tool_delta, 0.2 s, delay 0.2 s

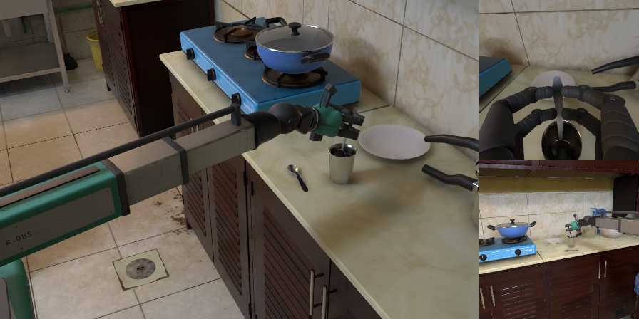R 262 710 1313, 76 36 55, 59 0 -81, 8, tips 18 -14 130, 18 11 130, -18 10 130, -18 -11 130. Camera 871, -2 53 85, 100 4 0

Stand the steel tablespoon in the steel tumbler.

R476500510500502500492t500505497i500492495m500493496r500507496
